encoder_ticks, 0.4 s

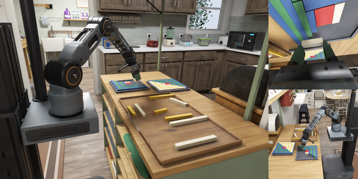R joints -42 47 78 -23 42 60, 548 367 79, 35 -2 -94, 4 100 -1, 57. Torso joints 512. Base. Camera 103 -757 435, 33 88 -35, 94 -35 2
1565,2580,2939,1786,2524,2734,57,512,0,0,2048

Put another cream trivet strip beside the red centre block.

1515,2653,2835,1791,2561,2760,47,512,0,0,2048
